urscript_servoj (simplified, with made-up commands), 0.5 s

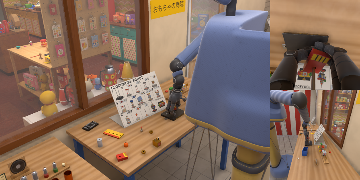R joints 82 55 -121 127 -57 -34 69, 514 -292 42, 15 0 -99, 7 100 1, 0, tips 0 -4 170, 15 8 173, -15 9 174. Torso joints 872. Base. Camera -388 1111 1000, 60 -68 -42, -76 -65 -5
servoj([1.4226, 0.9632, -2.1081, 2.2222, -0.9921, -0.5936, 1.1979])
rq_move(255)
set_thumb([0.000, -0.004, 0.170])
set_index([0.015, 0.008, 0.173])
set_middle([-0.015, 0.009, 0.174])
set_torso([0.872])
set_base([0.000, 0.000, 0.0000])

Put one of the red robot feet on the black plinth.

servoj([1.4174, 0.9669, -2.1091, 2.2199, -0.9830, -0.5987, 1.1886])
rq_move(254)
set_thumb([0.000, 0.000, 0.169])
set_index([0.015, 0.003, 0.173])
set_middle([-0.015, 0.003, 0.173])
set_base([0.000, 0.000, -0.0001])
